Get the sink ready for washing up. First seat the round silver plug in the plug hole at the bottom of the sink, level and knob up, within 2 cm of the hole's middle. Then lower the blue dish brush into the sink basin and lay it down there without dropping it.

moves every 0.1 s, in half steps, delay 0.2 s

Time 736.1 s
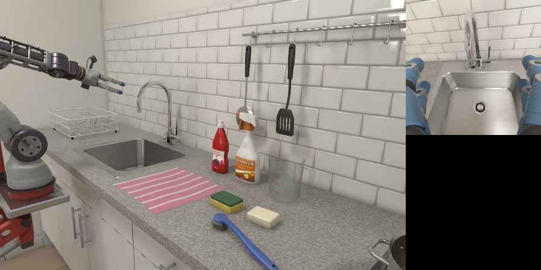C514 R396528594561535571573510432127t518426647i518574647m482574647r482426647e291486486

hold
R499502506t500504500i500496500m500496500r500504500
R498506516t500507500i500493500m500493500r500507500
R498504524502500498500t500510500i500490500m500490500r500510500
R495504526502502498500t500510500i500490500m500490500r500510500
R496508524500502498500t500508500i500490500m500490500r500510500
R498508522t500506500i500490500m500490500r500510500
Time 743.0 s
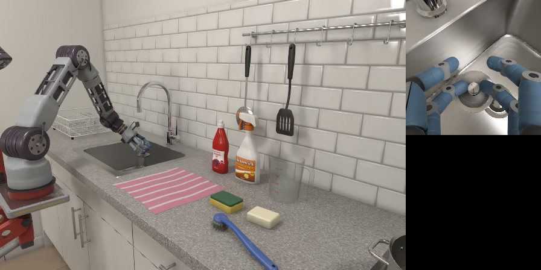C514 R422619638574567500499501400037t518474647i518526647m482516644r482484644e357498591

R493586449500504502500
R494584463
R496566480
R499546492
R500522500
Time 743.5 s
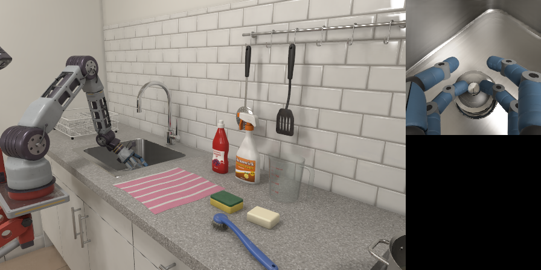C514 R420641624574567497496500400037t518474647i518526647m482516644r482484644e362509600

hold
R498500500
hold
hold
R498504500
R496510500
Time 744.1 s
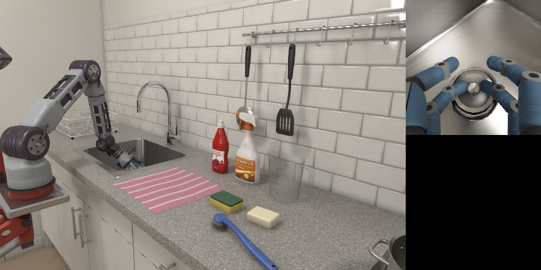C514 R420646624574567497496500400037t518474647i518526647m482516644r482484644e364513603

R496512500
R496508500
R498506500
R500504500
hold
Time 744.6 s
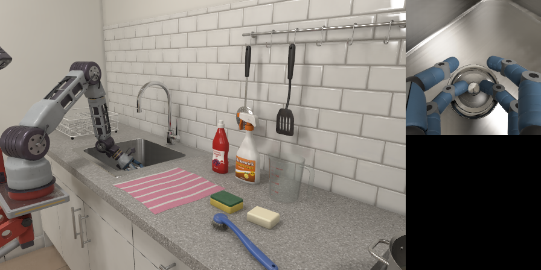C514 R419648624574567497496500400037t518474647i518526647m482516644r482484644e364515604

hold
Rm500506499r500494499
Rm500505499r500495499
Rm500505498r500495498
Rm500508500r500492500
Rm500507502r500493502
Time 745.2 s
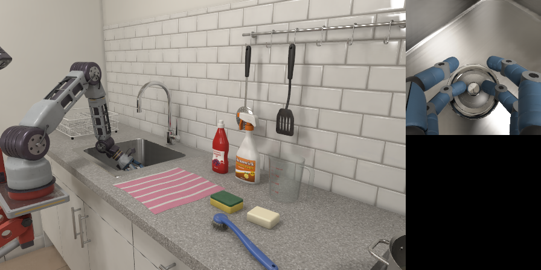C514 R419648624574567497496500400037t518474647i518526647m482519643r482481643e364515605

Rm500504502r500496502
Rm500501502r500499502
Rm500500502r500500502
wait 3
R500476500
R500448500
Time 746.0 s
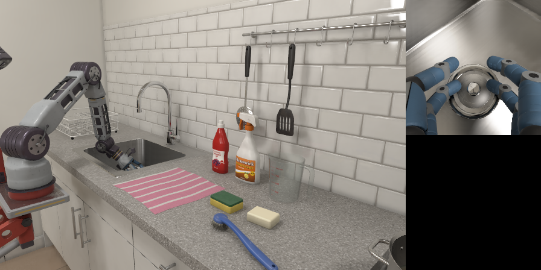C514 R419648624574567497496500400037t518474647i518526647m482526646r482474646e364515605

R498426496500496500500
R499420492500488500500
R499424488500476498500
R499434488500468500500
R498440484500464500500
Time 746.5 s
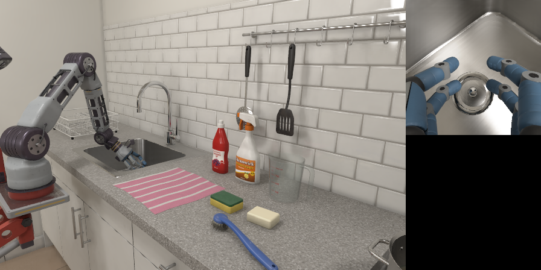C514 R419634623574567501501500400037t518474647i518526647m482526646r482474647e361503595

R498440482500464500500
R498440482500464500500
R498438480500462500500
R500440478500462500500
R504442476500462500500
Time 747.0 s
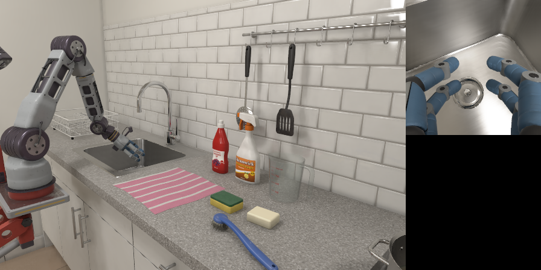C514 R418617620570567524533500406037t518474647i518526647m482526646r482474647e358487575

R509446473500464500500
R514450465500466500500
R525450454500480500500
R534450441500498500500
R547458432500516500500
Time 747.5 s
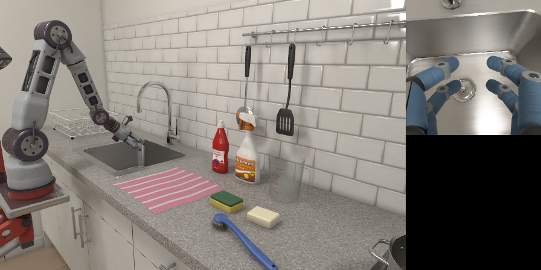C514 R419602613558567547563500422037t518474647i518526647m482526646r482474647e354477551

R558470423500528502500
R564480420500532502500
R566484418500534500500
R566488418498534500500
R568488418498534500500
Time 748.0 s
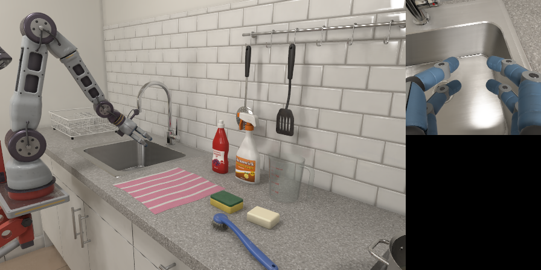C514 R432592594563567538551501414037t518474647i518526647m482526646r482474647e349473537

R568488418498536500500
R566488418500536500500
R565490416500534502500
R565490414498534502500
R563490414498534500500
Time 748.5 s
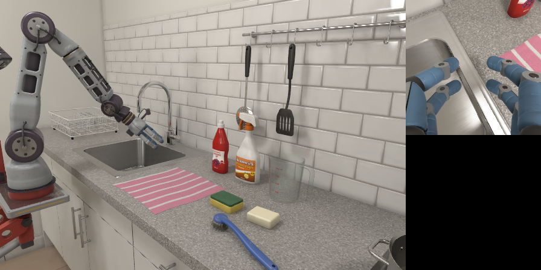C514 R450588571571568517522501402037t518474647i518526647m482526646r482474647e352473534

R561492412500534500500
R559494409500534500500
R555494409498532500500
R553494409498530502500
R553492407500530502500
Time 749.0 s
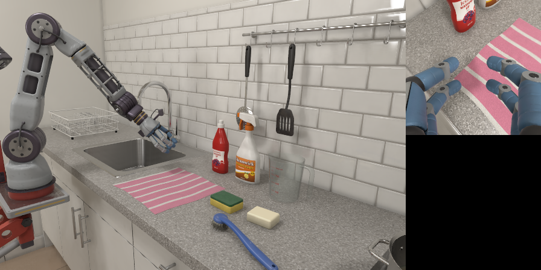C514 R467585546572569494491501400037t518474647i518526647m482526646r482474647e359475532

R553494407500530500500
R552496407498528500500
R550496406498528500500
R548494404500526500500
R548494404500526500500
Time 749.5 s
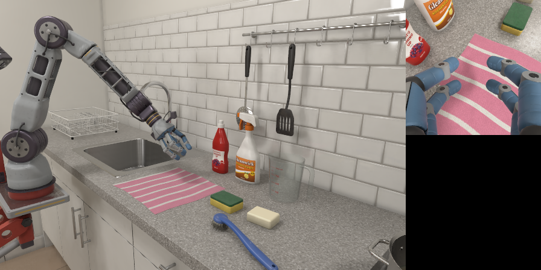C514 R481584519567570475464501407037t518474647i518526647m482526646r482474647e370478528

R548496404500526500500
R546498404500524500500
R544496400498522500500
R544496402498522500500
R544496402500522500500
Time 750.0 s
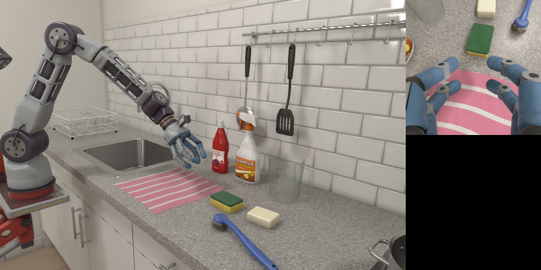C514 R494583493558571460443501418037t518474647i518526647m482526646r482474647e382483522

R542498400500522500500
R542498400500520500500
R542498402498520500500
R540498399498520500500
R540500399500518500500
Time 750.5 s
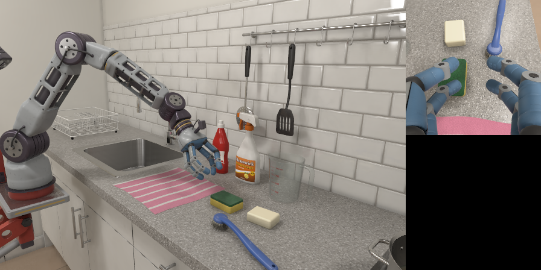C514 R505582465548572450428500431037t518474647i518526647m482526646r482474647e394492512

R538498399500518500500
R538498405498516500500
R535500413498516500500
R527500430500512500500
R517500451500508498500
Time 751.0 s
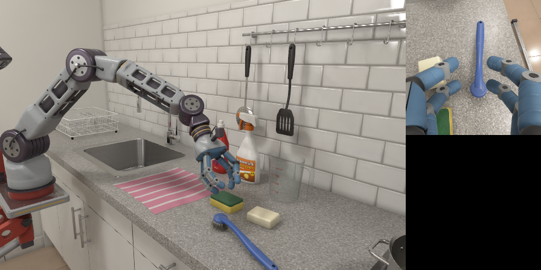C514 R515582438538572442417500445037t518474647i518526647m482526646r482474647e407506501

R509498475
R503502492498502500500
R500498500
hold
hold
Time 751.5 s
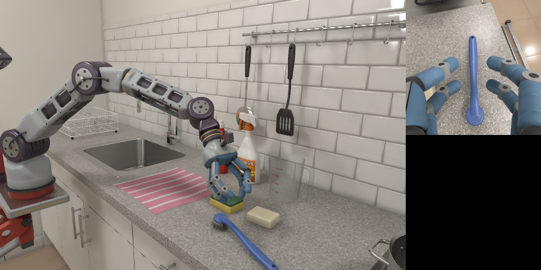C514 R519582426534572439413500451037t518474647i518526647m482526646r482474647e412514495

hold
R502522498
R502546498502498500500
R502564496
R503568494500498500500
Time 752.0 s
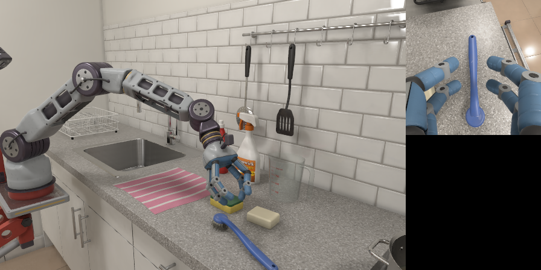C514 R520585426534572439413500451037t518474647i518526647m482526646r482474647e413515495

R505564494
R505550490
R505540490
R505532492
R502516496
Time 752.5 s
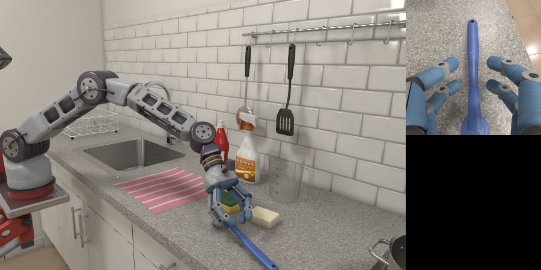C514 R521601424535572440414500450037t518474647i518526647m482526646r482474647e417522493

hold
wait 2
Rm500494501r500506501
Rm500487496r500513496
Rm500487496r500513496
Rm500487496r500513496
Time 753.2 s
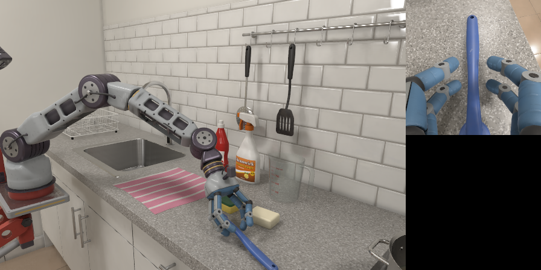C514 R521604424535572440414500450037t518474647i518526647m482525647r482475647e418524492

Rm500488495r500512495
Rm500488495r500512495
hold
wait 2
R500482500
R500458500
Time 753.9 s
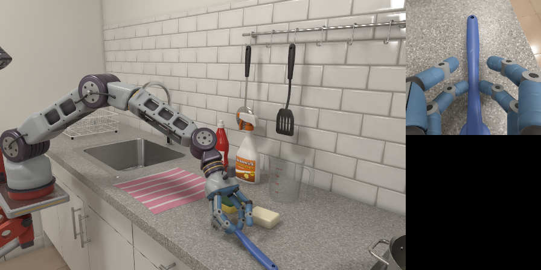C514 R521604424535572440414500450037t518474647i518526647m482514644r482486644e418524492

R495432506
R490418519500498500500
R476424544502498500500
R459442564
R450466579504498502500
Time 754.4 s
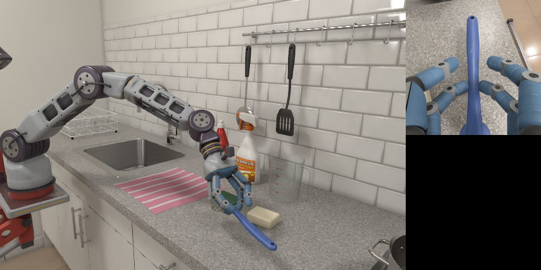C514 R520589427536572440414500449037t518474647i518526647m482514644r482486644e414517494

R447486589
R445498591504496502500
R443500593504496502500
R443500591504496502500
R445500593504496502500
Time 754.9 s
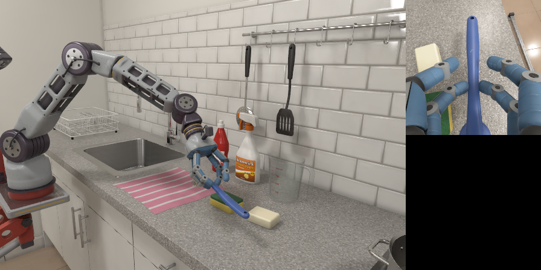C514 R505583450537574443416501446037t518474647i518526647m482514644r482486644e401499506

R445500591504496502500
R445502591504494502500
R443502591504494502500
R443500593504492502500
R443500591504492502500
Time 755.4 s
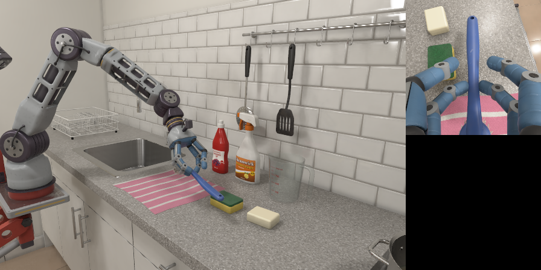C514 R490583475539576447418501442037t518474647i518526647m482514644r482486644e388487517

R445500591504492502500
R445500591502490504500
R443500591502490504500
R443500591504490502500
R445500593504488502500
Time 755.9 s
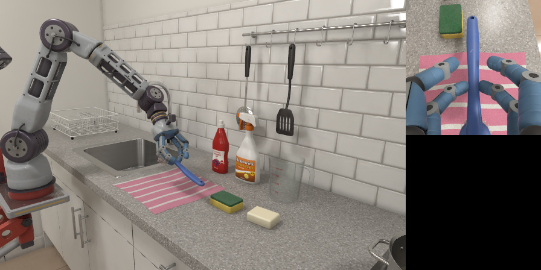C514 R475583500541577452424501436037t518474647i518526647m482514644r482486644e375480526

R445500593504486502500
R443502591504486504500
R443500591504486504500
R445500591502484504500
R443500591502482502500
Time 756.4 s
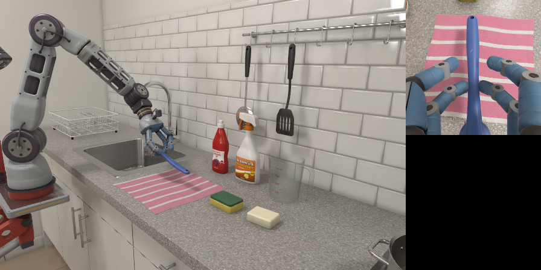C514 R459583525545579459432501427037t518474647i518526647m482514644r482486644e362475532

R443502591504482502500
R443500591504482504500
R445500593502480504500
R445500593502478504500
R445502591504478504500
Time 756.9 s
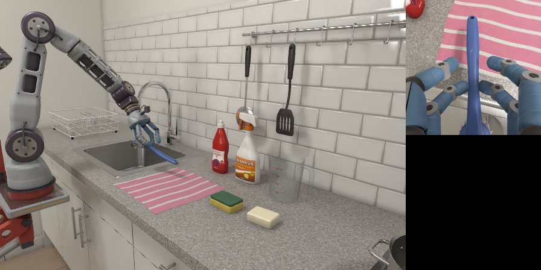C514 R444584550550581468445501417037t518474647i518526647m482514644r482486644e351473535

R443500591504478504500
R443500593502478504500
R445500593502478504500
R445504593502478504500
R445514591502478504500
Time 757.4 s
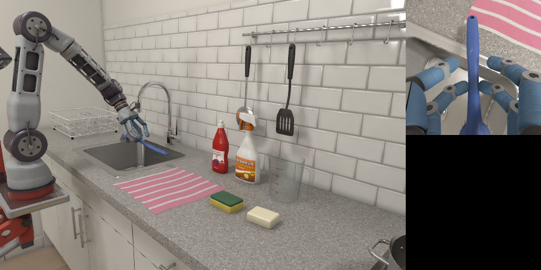C514 R428584575553582479463500407037t518474647i518526647m482514644r482486644e345472537

R449532585502480504500
R459556570502482504500
R469582553502486502500
R481598530502492502500
R491606513502496502500
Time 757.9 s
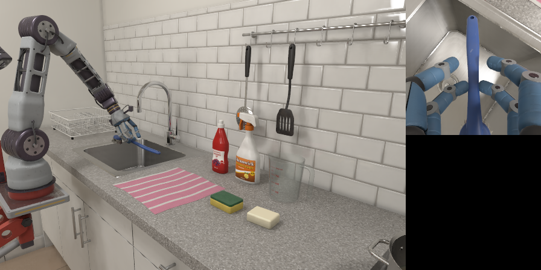C514 R415593597554584489480500402037t518474647i518526647m482514644r482486644e345474546

R496608502
R498608500
R498606498
R500602498
R498586498
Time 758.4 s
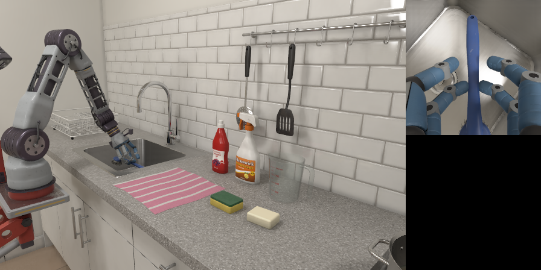C514 R414622600554584491483500401037t518474647i518526647m482514644r482486644e357484568

R498568498500500500500
R500548500
R500536500
R500528500
R500526500
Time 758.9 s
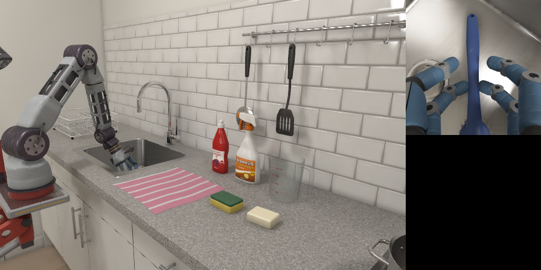C514 R413641600554584491483500401037t518474647i518526647m482514644r482486644e367497585

R500522500
R500518500
R500510500
hold
hold
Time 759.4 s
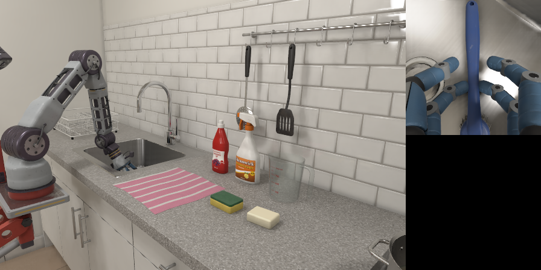C514 R414647600554584491483500401037t518474647i518526647m482514643r482486643e370503590

Rm500507500r500493500
Rm500505499r500495499
Rm500506498r500494498
Rm500508500r500492500
Rm500509503r500491503
Rm500504503r500496503
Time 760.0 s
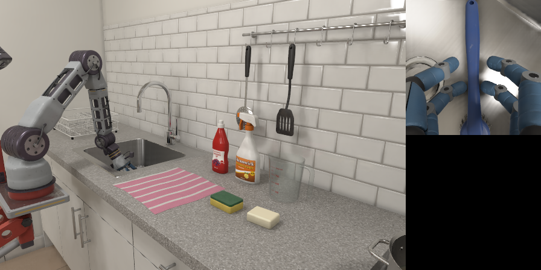C514 R413647600554584491483501401037t518474647i518526647m482518642r482482642e370503590

Rm500501502r500499502
Rm500501502r500499502
Rr500499502
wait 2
R500476500
R500450502
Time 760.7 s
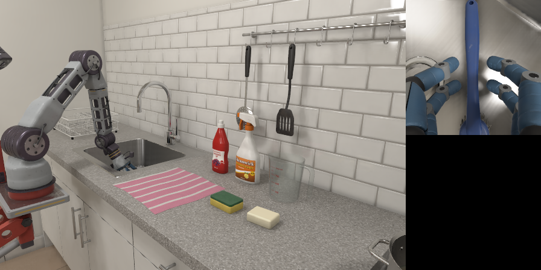C514 R413647600554584491483500401037t518474647i518526647m482527646r482473647e370503590

R496424502
R492410503498500498500
R484402502499500492500
R475404506497500490500
R471402505497500488500
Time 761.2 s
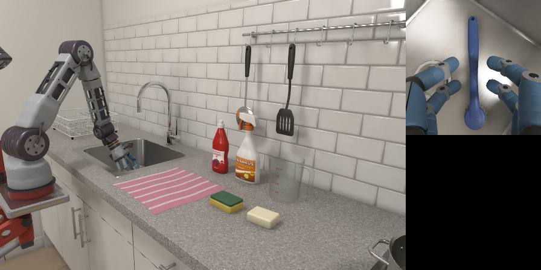C514 R412632600554584491483500401037t518474647i518526647m482527646r482474647e363491579

R469402507497500488500
R469404505497500488500
R471412505497500488500
R475428506497500490500
R483448504499500492500
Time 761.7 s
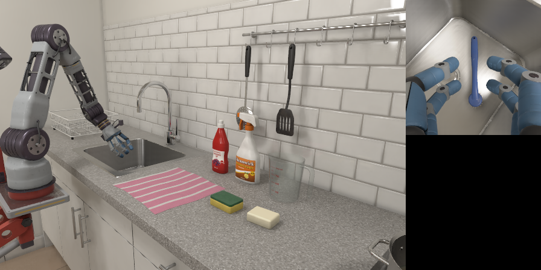C514 R405606601563577490484500401037t518474647i518526647m482527646r482474647e346478561

R492472501
hold
hold
hold
hold
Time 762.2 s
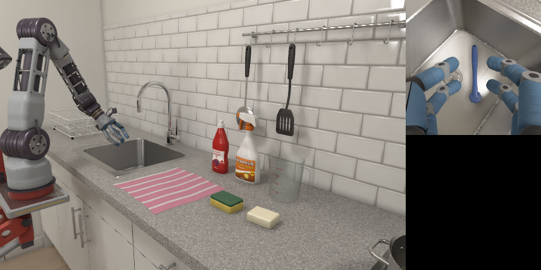C514 R401594602567573489484500401037t518474647i518526647m482527646r482474647e340475553

hold
hold
hold
hold
hold
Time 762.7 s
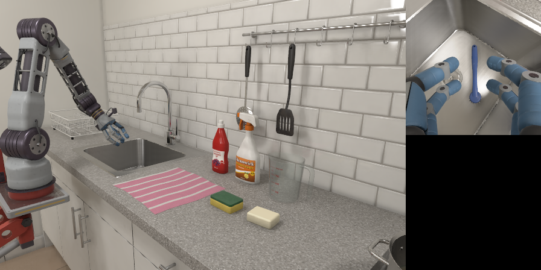C514 R401594602567573489484500401037t518474647i518526647m482527646r482474647e340475553

hold
hold
hold
hold
hold
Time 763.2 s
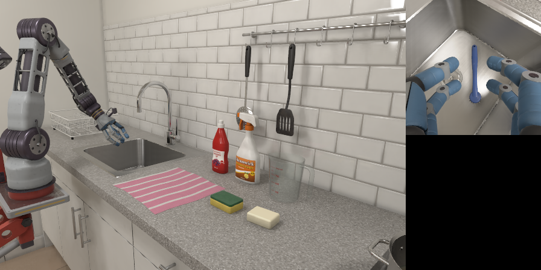C514 R401594602567573489484500401037t518474647i518526647m482527646r482474647e340475553

done
